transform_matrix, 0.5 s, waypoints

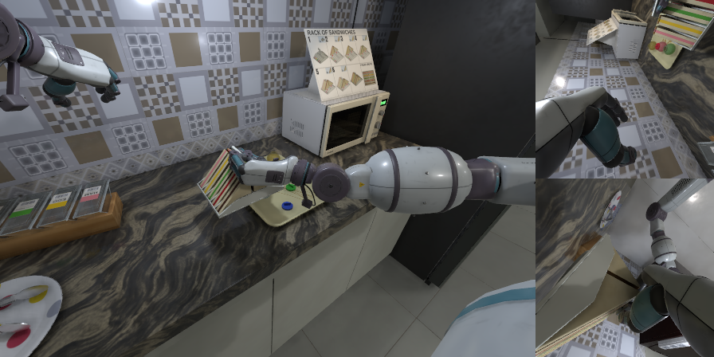R 683 -275 243, 100 3 9, -4 99 13, 0, tips 21 48 152, 25 69 154, 9 56 79. L 880 8 390, 78 20 -59, -24 97 0, 56, tips 22 -20 153, 30 -96 155, 6 -96 154. Base. Head -34 35. Camera 209 -50 522, 68 -46 -57, -56 -83 0
right matrix: 0.084 -0.038 0.996 0.683 0.132 0.991 0.027 -0.275 -0.988 0.129 0.088 0.243; gripper: 0.000; thumb: 0.021 0.048 0.152; index: 0.025 0.069 0.154; middle: 0.009 0.056 0.079
left matrix: -0.570 -0.245 0.784 0.880 -0.146 0.970 0.197 0.008 -0.809 -0.002 -0.588 0.390; gripper: 0.056; thumb: 0.022 -0.020 0.153; index: 0.030 -0.096 0.155; middle: 0.006 -0.096 0.154
base: 0.000 0.000 0.000
head: -0.598 0.607

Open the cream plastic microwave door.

right matrix: 0.085 -0.040 0.996 0.682 0.132 0.991 0.029 -0.275 -0.988 0.129 0.090 0.245; thumb: 0.028 0.083 0.136; index: 0.031 0.035 0.137; middle: 0.009 0.056 0.078
left matrix: -0.569 -0.245 0.785 0.879 -0.146 0.970 0.197 0.008 -0.809 -0.003 -0.588 0.390; middle: 0.006 -0.096 0.155
base: 0.000 -0.003 -0.002
